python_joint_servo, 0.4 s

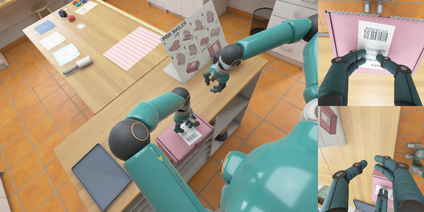R joints 99 84 -70 127 87 -81 -113, 449 -238 1004, 30 0 -95, -95 -2 -30, 16, tips 0 -17 146, 12 16 146, -12 16 146. L joints 136 30 -117 98 -54 54 162, 418 -23 930, -3 -1 -100, 2 100 -1, 22, tips 0 20 146, 12 -19 147, -12 -19 147. Torso joints 451. Base. Camera 126 224 1697, 51 -26 -82, -66 -73 -18
right.servo_j([1.732, 1.469, -1.225, 2.223, 1.525, -1.406, -1.975])
right.gripper.move(0.016)
right.move_thumb(0.000, -0.017, 0.146)
right.move_index(0.012, 0.016, 0.146)
right.move_middle(-0.012, 0.016, 0.146)
left.servo_j([2.381, 0.527, -2.037, 1.712, -0.940, 0.938, 2.832])
left.gripper.move(0.022)
left.move_thumb(0.000, 0.020, 0.146)
left.move_index(0.012, -0.019, 0.147)
left.move_middle(-0.012, -0.019, 0.147)
torso.move(0.451)
base.move(0.000, 0.000, 0.000)

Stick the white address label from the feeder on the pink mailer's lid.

right.servo_j([1.729, 1.469, -1.227, 2.220, 1.524, -1.404, -1.978])
right.move_index(0.012, 0.016, 0.147)
right.move_middle(-0.012, 0.016, 0.147)
left.servo_j([2.366, 0.523, -2.037, 1.710, -0.956, 0.932, 2.831])
left.gripper.move(0.023)
left.move_thumb(0.000, 0.021, 0.146)
left.move_middle(-0.012, -0.020, 0.147)
torso.move(0.452)
